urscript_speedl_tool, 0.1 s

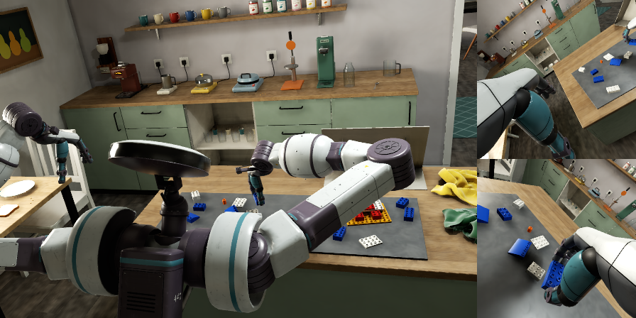R -31 848 1463, 0 100 1, -17 -1 98, 59, tips 22 18 153, 34 97 155, 9 97 154. L -625 567 1294, 0 100 0, -29 0 -96, 119, tips 21 14 152, 30 -130 154, 6 -130 154. Base. Camera 962, -5 42 90, 99 13 0

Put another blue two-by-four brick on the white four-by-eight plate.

speedl(in_tool([-0.268, -0.067, -0.012, 0.01, -0.03, 0.15]), a=5) # right
rq_move(161) # right
set_thumb([0.000, 0.000, 0.000]) # right
set_index([0.000, 0.000, 0.000]) # right
set_middle([0.000, 0.000, 0.000]) # right
speedl(in_tool([0.000, 0.000, 0.000, 0.00, 0.00, 0.00]), a=5) # left
rq_move(0) # left
set_thumb([0.000, 0.000, 0.000]) # left
set_index([0.000, 0.000, 0.000]) # left
set_middle([0.000, 0.000, 0.000]) # left
set_base([0.000, 0.000, 0.00])
